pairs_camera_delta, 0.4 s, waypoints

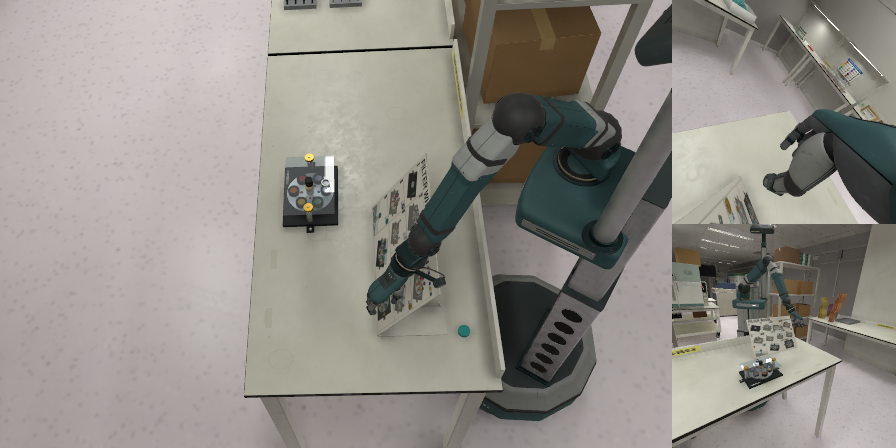R 119 203 1596, 5 52 85, -88 43 -20, 27, tips 15 18 124, 15 76 125, 6 44 75. Base. Camera 2565, -6 -52 -85

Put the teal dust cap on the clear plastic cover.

position x=+115 y=+107 z=-64 rotation rx=-6.0 ry=-0.8 rz=-8.6 grip=-1 thumb thumb_x=+0 thumb_y=+0 thumb_z=+0 index index_x=+0 index_y=+0 index_z=+0 middle middle_x=+1 middle_y=+0 middle_z=+0 | base forward=+0 left=+0 turn_left=+0.0
